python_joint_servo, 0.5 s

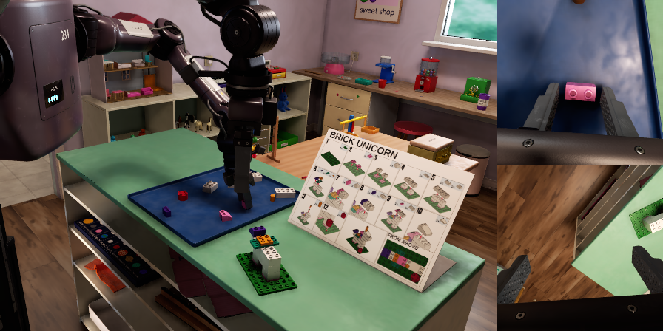R joints 132 30 -122 100 -76 34 154, 488 -153 378, 0 0 -100, 0 100 0, 110. L joints 81 63 -123 89 -40 -15 -38, 477 417 28, 23 12 -97, 47 -88 0, 44. Torso joints 874. Base. Camera 509 -782 644, -2 92 -38, 100 4 5
right.servo_j([2.310, 0.524, -2.124, 1.750, -1.323, 0.588, 2.692])
right.gripper.move(0.110)
left.servo_j([1.422, 1.101, -2.145, 1.551, -0.701, -0.267, -0.657])
left.gripper.move(0.044)
torso.move(0.874)
base.move(0.000, 0.000, 0.000)

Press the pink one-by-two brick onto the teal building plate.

left.servo_j([1.423, 1.102, -2.144, 1.551, -0.704, -0.262, -0.661])
left.gripper.move(0.000)
